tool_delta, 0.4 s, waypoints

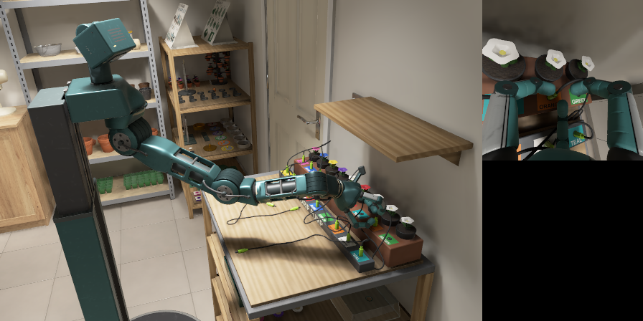R 383 687 1005, 80 57 -20, -20 -6 -98, 26, tips 0 -21 136, 19 11 136, -18 10 137. Base. Camera 808, -2 43 90, 100 5 0

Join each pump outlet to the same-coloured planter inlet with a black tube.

R491488435499503493501t500500499i500500500m500500500 B500500500
